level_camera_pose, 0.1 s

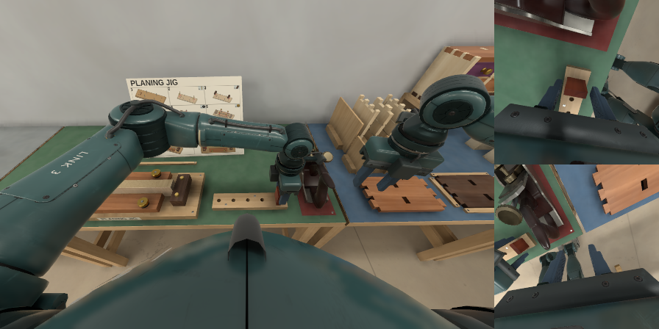R 297 329 228, 0 100 1, 97 0 -22, 44. L 106 443 273, 0 100 1, 1 1 -100, 54. Base. Head 0 49. Camera 509, 0 75 66, 100 0 0
R574582307500600501597500478044 L527611318500600501501501400054 B500500500 E500500

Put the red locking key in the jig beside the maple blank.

L527611318500600501501501400014
